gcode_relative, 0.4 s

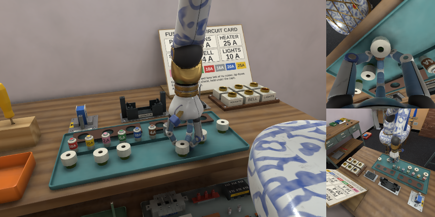R 371 210 21, -2 1 -100, 92 40 -1, 19, tips 0 -19 146, 14 8 147, -15 9 146. Base. Camera -110 384 371, 88 -21 -43, -24 -97 -4

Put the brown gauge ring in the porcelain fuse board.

G91 G1 X0.9 Y-1.4 Z-0.3 A0.0 B0.0 C0.0 S3.5
M100 (thumb) 0.0 1.6 -0.6
M100 (index) -1.4 -0.6 -0.8
M100 (middle) 1.2 -1.1 -1.0
